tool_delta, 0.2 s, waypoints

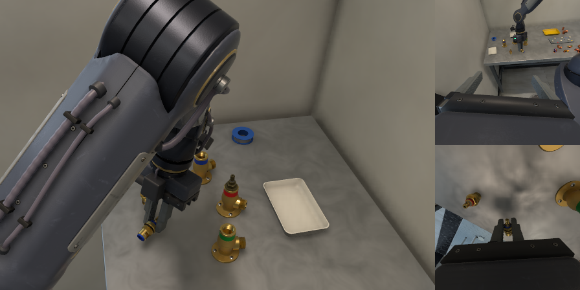R -68 605 541, -19 98 -11, 83 10 -54, 16. L -504 336 525, 82 52 24, 19 16 -97, 110. Camera 644, 4 62 78, 100 -7 0

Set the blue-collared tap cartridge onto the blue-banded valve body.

R520493469495511504484 L500500500500500500500
